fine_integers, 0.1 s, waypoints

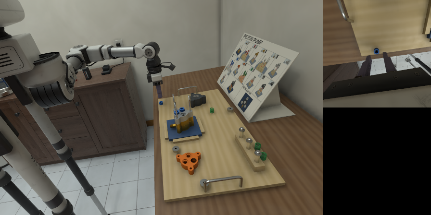R 650 130 80, -1 -1 -100, -30 -95 1, 33. Base. Camera 377 -665 504, 27 81 -52, 90 -41 -17
64960,13034,8044,30973,-4822,-80,3350,0,0,0

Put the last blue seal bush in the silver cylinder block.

65029,13430,5229,30884,-5455,-33,3350,60,-21,-1
